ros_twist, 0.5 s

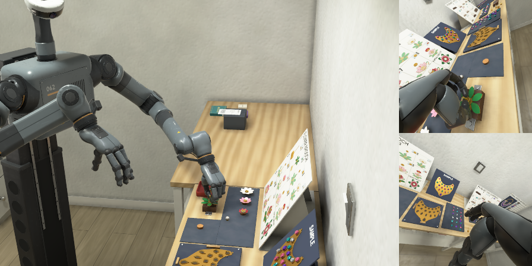R 540 -239 356, 0 0 -100, 100 0 0, 96, tips 17 -13 122, 29 106 123, 6 107 125, -18 107 121. L 555 251 31, -1 0 -100, -91 41 1, 0, tips 17 -34 108, 25 -56 109, 6 -44 69, -13 -41 61. Base. Camera 1413 -1120 967, -51 77 -38, 84 55 -2

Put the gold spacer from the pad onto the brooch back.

right_twist: {linear: {x: 0.000, y: 0.000, z: 0.000}, angular: {x: 0.00, y: 0.00, z: 0.00}}
right_gripper: {position: 0.096}
right_thumb: {thumb_x: 0.000, thumb_y: 0.000, thumb_z: 0.000}
right_index: {index_x: 0.000, index_y: 0.000, index_z: 0.000}
right_middle: {middle_x: 0.000, middle_y: 0.000, middle_z: 0.000}
right_ring: {ring_x: 0.000, ring_y: 0.000, ring_z: 0.000}
left_twist: {linear: {x: 0.001, y: 0.000, z: -0.015}, angular: {x: 0.00, y: 0.00, z: 0.00}}
left_gripper: {position: 0.000}
left_thumb: {thumb_x: 0.000, thumb_y: 0.000, thumb_z: 0.000}
left_index: {index_x: 0.000, index_y: 0.000, index_z: 0.000}
left_middle: {middle_x: 0.000, middle_y: 0.000, middle_z: 0.000}
left_ring: {ring_x: 0.000, ring_y: 0.000, ring_z: 0.000}
cmd_vel: {linear: {x: 0.000, y: 0.000}, angular: {z: 0.000}}
